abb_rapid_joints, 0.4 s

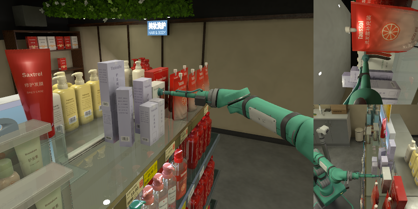R joints 1 -2 -1 91 73 54 -24, 673 206 1436, 71 71 0, 16 -16 -97, 0. Torso joints 431. Camera -136 479 1652, 91 -29 -30, -31 -95 -1
MoveAbsJ [1.3,-2.3,-1.1,91.2,73.1,54.1,-24.0], vmax, fine, tool0;
g_MoveTo 0.0;
Set_torso [431.2];

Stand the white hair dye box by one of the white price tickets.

MoveAbsJ [1.3,-2.3,-1.3,90.9,72.9,54.1,-23.6], vmax, fine, tool0;
